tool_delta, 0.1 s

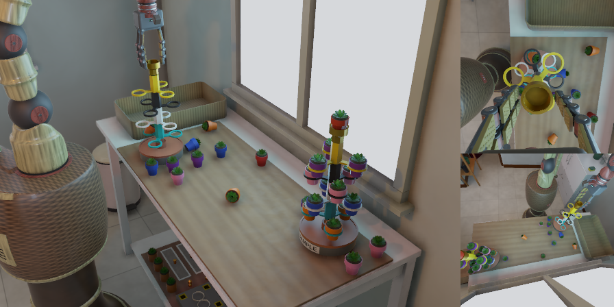R -290 590 1694, 0 100 -1, 84 1 54, 61. Base. Camera 992, -1 50 87, 100 2 0

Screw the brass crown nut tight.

R500499499500500439500 B500500500
